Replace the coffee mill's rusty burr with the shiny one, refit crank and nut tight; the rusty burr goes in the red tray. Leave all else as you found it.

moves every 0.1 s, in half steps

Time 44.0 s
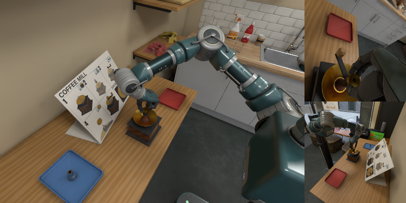C543 R506631373500600499574501568022t515527624i524563625m506565625r490542556l478541551e557557388

R502500497503380499500e533468514
R502500497503380502500
R504500498502378501500
R504500498502378501500
R504500498502378501500t497514496
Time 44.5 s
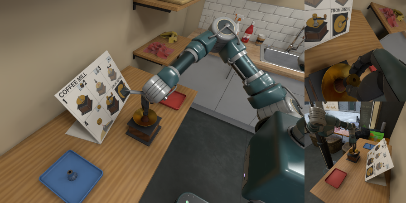C543 R505631372500600499479501598022t516527624i524563625m506565625r490543556l478541551e569551396

R504500498502378501500
R505500499502378501500
R505500499502378501500
R504500500502384501500
R504500500501396503500e579532539
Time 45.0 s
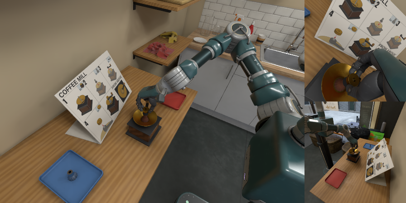C543 R506631372501600500406501534022t516527624i524564625m506565625r490543556l478541551e592557411

R504500500501406503500
R502500501501426503500
R501500503501460503500
hold
R500500500500498500500
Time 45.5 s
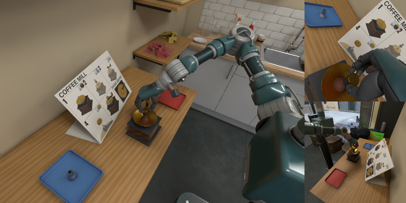C543 R506631372500600500400500493022t516528624i524564625m506566626r490543556l478541551e600561415

Rt495513496i498492498m501493498
hold
R501500498
hold
hold
